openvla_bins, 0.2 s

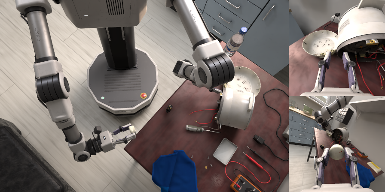R -60 153 990, 92 -36 13, 34 62 -70, 43. L 359 -45 1118, 87 35 35, -24 92 -32, 35. Camera 1139, 1 -33 -95

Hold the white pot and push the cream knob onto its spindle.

128 128 128 128 128 128 88 142 133 132 127 128 128 94
